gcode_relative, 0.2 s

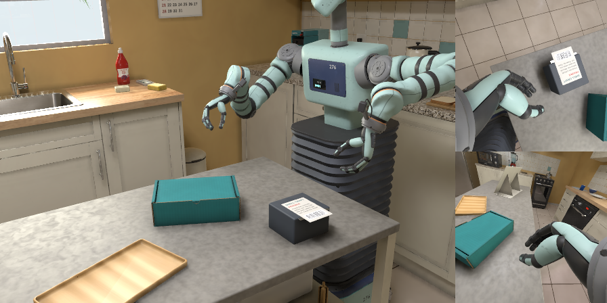R 605 -24 190, 25 49 -84, 89 -46 0, 18, tips 13 24 104, 18 54 105, 3 55 105. L 484 411 166, 49 -69 -53, 0 -61 79, 30, tips 13 -18 104, 18 -61 105, 4 -61 106. Base. Camera 1364 1139 605, -53 -77 -34, -82 58 -3

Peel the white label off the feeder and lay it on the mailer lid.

T1 G91 G1 X0.2 Y0.4 Z-0.1 A0.0 B0.0 C0.0 S17.2
T2 G91 G1 X0.3 Y0.3 Z-0.3 A0.0 B0.0 C0.0 S29.9
M100 (base) 0.5 0.4 0.0
